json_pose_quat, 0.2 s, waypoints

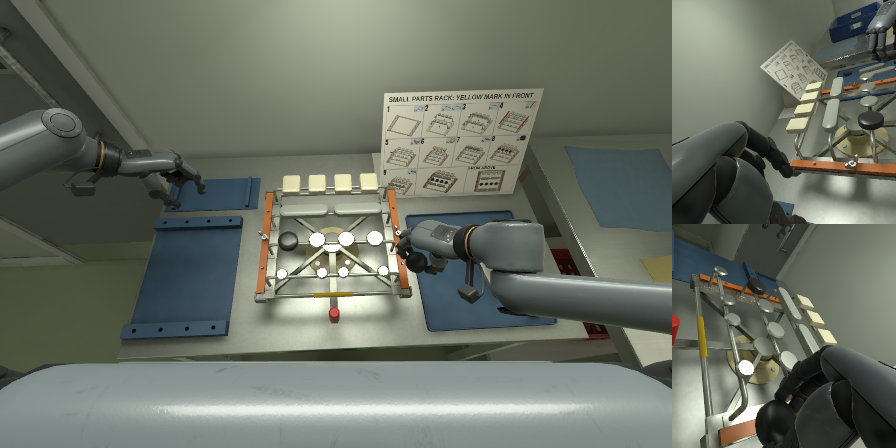R 366 -173 171, 0 0 -100, 69 72 0, 40, tips 16 17 123, 26 73 125, 6 72 124, -13 42 58. L 494 322 231, -12 -23 -97, -64 76 -11, 24, tips 17 -18 124, 26 -74 125, 6 -44 75, -13 -40 66. Base. Head 0 60. Camera 117 0 753, 50 0 -87, 0 -100 0
{"right": {"position": [0.366, -0.173, 0.171], "rotation": [0.002, -0.374, -0.927, 0.001], "gripper": 0.040, "thumb": [0.016, 0.017, 0.123], "index": [0.026, 0.073, 0.125], "middle": [0.006, 0.072, 0.124], "ring": [-0.013, 0.042, 0.058]}, "left": {"position": [0.494, 0.322, 0.231], "rotation": [0.094, 0.333, -0.934, 0.091], "gripper": 0.024, "thumb": [0.017, -0.018, 0.124], "index": [0.026, -0.074, 0.125], "middle": [0.006, -0.044, 0.075], "ring": [-0.013, -0.040, 0.066]}, "base": [0.000, 0.000, 0.000], "head": [-0.002, 1.046]}

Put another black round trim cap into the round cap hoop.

{"right": {"position": [0.397, -0.063, 0.180], "rotation": [0.000, -0.431, -0.902, 0.000], "gripper": 0.026, "thumb": [0.017, 0.025, 0.123], "index": [0.026, 0.070, 0.124], "middle": [0.006, 0.069, 0.124]}, "left": {"position": [0.494, 0.323, 0.231], "ring": [-0.013, -0.041, 0.066]}, "head": [-0.001, 1.046]}
